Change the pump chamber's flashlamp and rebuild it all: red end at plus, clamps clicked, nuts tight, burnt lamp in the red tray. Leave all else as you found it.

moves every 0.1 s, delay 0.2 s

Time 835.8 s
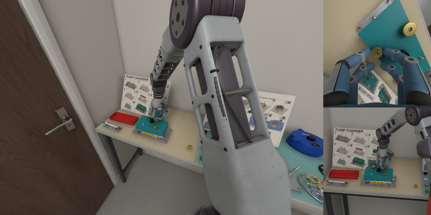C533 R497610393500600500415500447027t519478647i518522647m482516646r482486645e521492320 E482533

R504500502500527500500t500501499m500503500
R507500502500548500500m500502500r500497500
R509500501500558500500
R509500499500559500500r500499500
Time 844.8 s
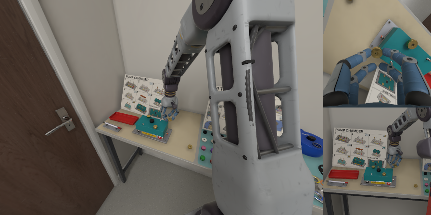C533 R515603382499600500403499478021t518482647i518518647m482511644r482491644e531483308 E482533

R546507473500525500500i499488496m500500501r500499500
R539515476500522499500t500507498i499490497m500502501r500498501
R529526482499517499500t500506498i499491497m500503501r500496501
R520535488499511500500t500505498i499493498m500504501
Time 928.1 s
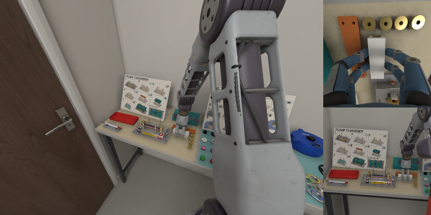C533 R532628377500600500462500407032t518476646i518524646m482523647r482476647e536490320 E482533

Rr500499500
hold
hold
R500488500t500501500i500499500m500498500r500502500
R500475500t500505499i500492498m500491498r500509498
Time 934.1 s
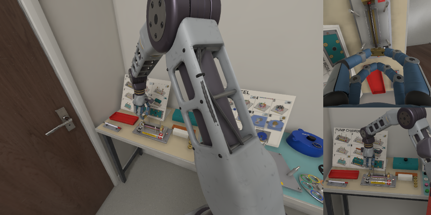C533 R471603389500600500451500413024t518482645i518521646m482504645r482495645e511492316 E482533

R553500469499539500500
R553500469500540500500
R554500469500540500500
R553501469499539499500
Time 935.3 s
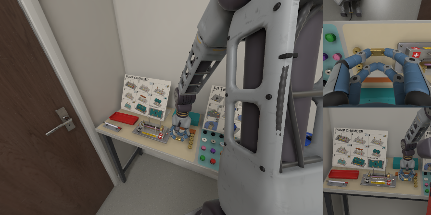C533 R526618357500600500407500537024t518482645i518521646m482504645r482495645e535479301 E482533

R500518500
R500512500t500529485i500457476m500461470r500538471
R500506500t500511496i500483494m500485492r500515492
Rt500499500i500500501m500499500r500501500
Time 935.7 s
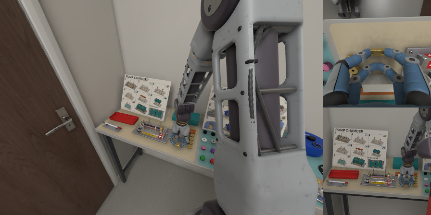C533 R527630357500600500407500538024t518482645i518521646m482504645r482495645e533484311 E482533

Rm500501500r500500499
Ri500500499r500500499
Rt500500499i500500499m500500499r500500499
Rt500498499i500502499m500501499r500498499
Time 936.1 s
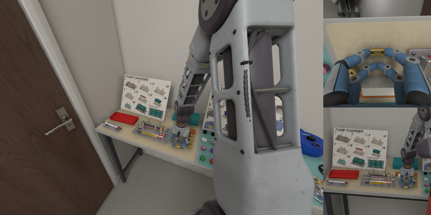C533 R527631357500600500407500537028t518479646i518523647m482506646r482493646e533485312 E482533

Rt500493500i500506500m500508500r500492500
Rt500489501i500510500m500514501r500486501
Rt500492501i500507500m500517501r500483501
Rt500497501i500502501m500514501r500487501
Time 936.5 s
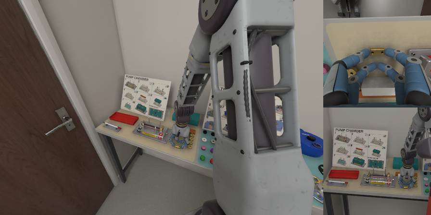C533 R527631357500600500407500537034t518476645i518526646m482508645r482490645e533485312 E482533

Rt500501500m500509500
Rt500502500i500497500
Rt500503500
hold
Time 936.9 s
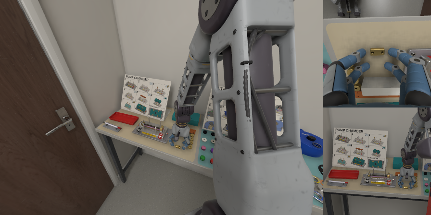C533 R527631357500600500407500537047t518469646i518532647m482525647r482474646e533485312 E482533

Ri500498500
Ri500498500
R500498500
R500489500
R500477500
R499464500500501500500
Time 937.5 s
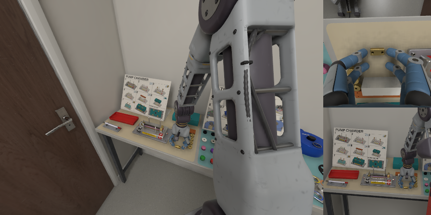C533 R527631357500600500407500537040t518472646i518528646m482527646r482473646e533485312 E482533

R498456502500504500500
R495455505500511500500
R492461508500519500500
R486472512500529500500
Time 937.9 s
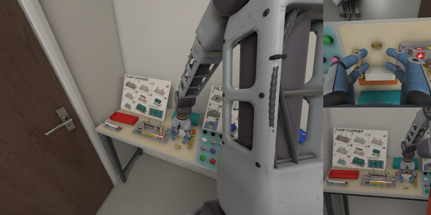C533 R526619357500600500408500539040t518472646i518528646m482527646r482473646e535479300 E482533

R482483517500539500500
R478493520499547500500
R476498522500552501500
R476500523500553501500
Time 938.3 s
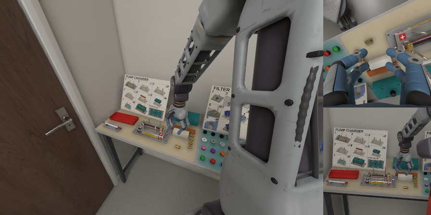C533 R521604362500600500433500574040t518472646i518528646m482527646r482473646e534477294 E482533

R477500521500551500500
R480502518500543500500
R485504513501533501500
R491514508501520501500
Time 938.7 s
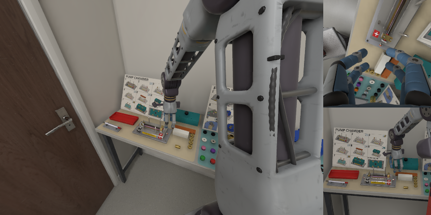C533 R512603371500600499494501600040t518472646i518528646m482527646r482473646e529480302 E482533

R495523504500510500500
R499527502500504500500
R500524500t500501500i500499500m500499500r500501500
R500518500t500504500i500495500m500495500r500505500
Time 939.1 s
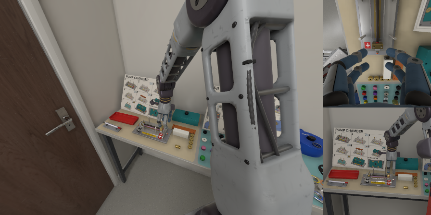C533 R506609376500600500537500593040t518472646i518528646m482527646r482473646e526484308 E482533

R500513500t500508500i500492500m500492500r500508500
R501507500t500510500i500490500m500495500r500506500
Rt500504500i500495500m500495500r500504500
Rt500498500i500501500m500495500r500504500
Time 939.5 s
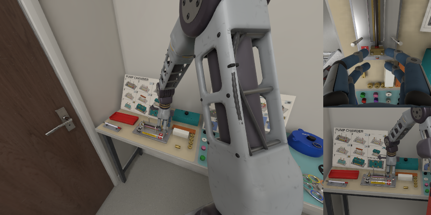C533 R506617376500600500538500593032t518476646i518524646m482523646r482477646e525487313 E482533

Rr500504500
Rm500495500r500504500
Rm500495500r500504500
Rm500495500r500504500
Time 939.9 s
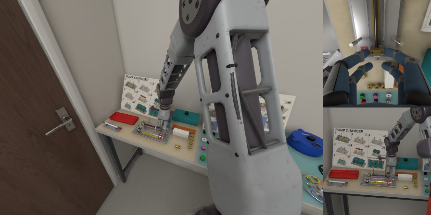C533 R506618376500600500538500593030t518477647i518523647m482517647r482482646e525487313 E482533

Rm500495500r500504500
Rm500495500r500504500
Rm500495500r500504500
Rm500495500r500505500
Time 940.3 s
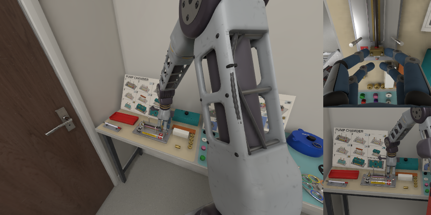C533 R506618376500600500538500593031t518476647i518523647m482513647r482486646e525487313 E482533

Rm500495500r500505500
Rr500505500
Rt500507498i500489497m500490495r500509496
Rt500523491i500467485m500470480r500530481
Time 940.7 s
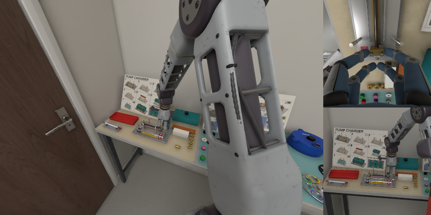C533 R506618376500600500538500593031t518476647i518523647m482507647r482491647e525487313 E482533

Rt500499500i500501500m500498500r500503500
Rt500514494i500478491m500478488r500522488
Rt500529485i500459476m500461470r500539470
Rt500539476i500448461m500451452r500549453
Rt500538477i500449462m500452453r500548454
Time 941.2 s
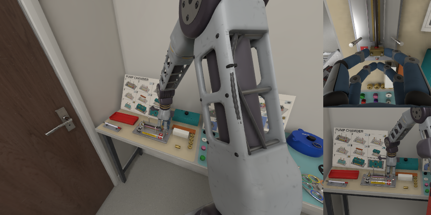C533 R506618376500600500538500593026t518479646i518520646m482504646r482494646e525487313 E482533

Rt500537478i500449463r500547455
Rm500453454
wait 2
R500497500
R500495500
R500493500
R500491500
R500486500
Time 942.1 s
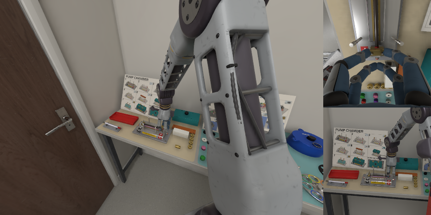C533 R506618376500600500538500593024t518480645i518520646m482504646r482495645e525487313 E482533

R500482500
R501475499500499500500
R502472499500496500500
R507479496500487500500
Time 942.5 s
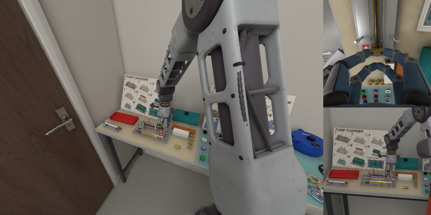C533 R506612376500600500537500593024t518480645i518520646m482504646r482495645e526484310 E482533

R512490493500476500500
R519497490500463500500
R524499487500454500500
R527500485499449499500
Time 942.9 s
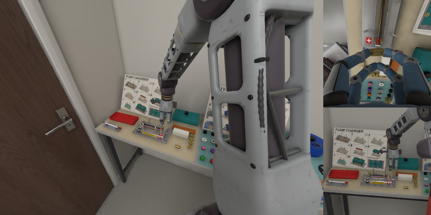C533 R508604375500600500524500597024t518480645i518520646m482504646r482495645e529481303 E482533

R527501485500446499500
R526505486500448500500
R524511487500454499500
R519523490500463499500
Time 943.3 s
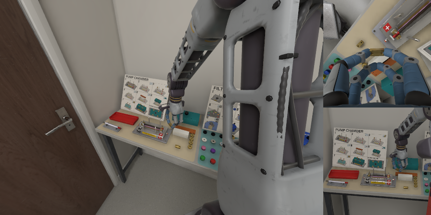C533 R520603368500600500447500585024t518480645i518520646m482504646r482495645e533478298 E482533

R513533493499473500500
R507539496499485500500
R503540498500493499500
R501535499
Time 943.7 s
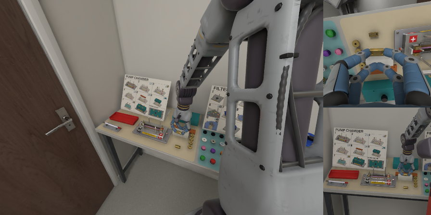C533 R528613364499600500410500543024t518480645i518520646m482504646r482495645e536479301 E482533

R500528500
R500519500
R500513500t500529486i500458475m500460469r500539470
R500506500t500510496i500484494m500484492r500516492
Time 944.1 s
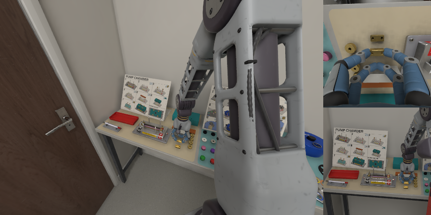C533 R529628363500600500407500538024t518480645i518520646m482504646r482495645e535485313 E482533

Rt500499500i500500501m500499500r500501500
Rm500500499r500499500
Ri500500499m500500499
Rt500500499i500500499m500500499r500500499
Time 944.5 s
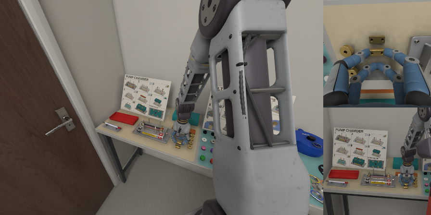C533 R529631363500600500407500538027t518479645i518521646m482505647r482494646e534487316 E482533

Rt500498499i500502499m500502499r500499499
Rt500493500i500506500m500507500r500493500
Rt500489501i500509500m500513500r500486500
Rt500492502i500506501m500515501r500484501
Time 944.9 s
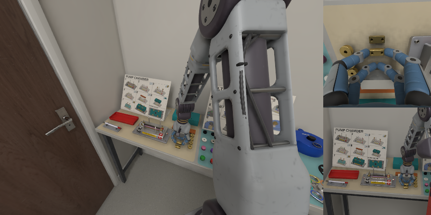C533 R529631363500600500407500538030t518477645i518523646m482507646r482492646e534487316 E482533

Rt500497501m500515500r500486500
Ri500499500m500510500r500492500
Rt500502500i500498500m500506500r500496500
Rt500503500
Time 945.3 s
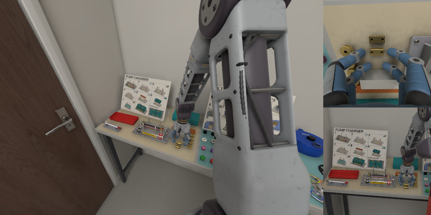C533 R529631363500600500407500538047t518467646i518530647m482522646r482477646e534487316 E482533

Rt500503500i500498500
Rt500503500
hold
R500498500i500499500m500499500r500501500
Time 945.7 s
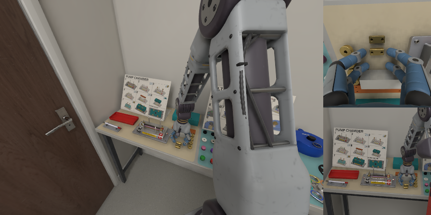C533 R529631363500600500407500538042t518471646i518528647m482527646r482473646e534487316 E482533

R500489500t500504500i500495500m500496500r500505500
R500478500t500507500
R499466500500499500500t500504500i500495500m500496500r500505500
R498459501500497500500t500504500i500495500m500496500r500505500
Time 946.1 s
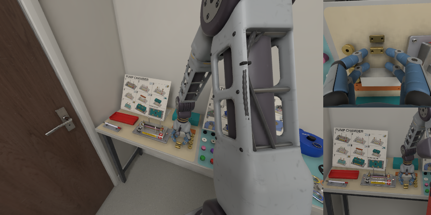C533 R529629363500600500407501538038t518473646i518527647m482526646r482474646e534486314 E482533

R492458504500491500500t500504500i500495500m500496500
R485461507500484500500t500500501i500499500m500499500r500501500
R475470512500475500500t500504499i500494498m500494498r500506498
R467480516499466500500t500501500i500499500m500499500r500501500
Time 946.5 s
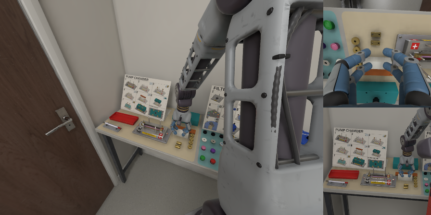C533 R526611365500600500404500529024t518480646i518520647m482521646r482481646e535480301 E482533

R458491520499457500500t500502500i500498500m500499500r500502500
R453496523500452500500t500505499i500494499m500494499r500506499
R452500524500450500500t500501500i500500501m500501500r500500501
R453500523500450501500t500499500i500502501m500501501r500498501
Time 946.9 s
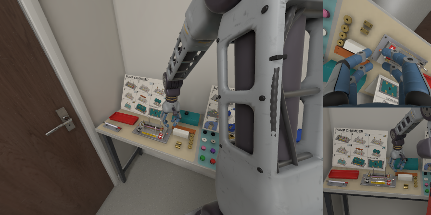C533 R514603371500600500402500483021t518481646i518518646m482519646r482483646e531479300 E482533

R458501520500456501500r500496501
R465501516500464500500
R476506512500474500500
R484512508501483501500
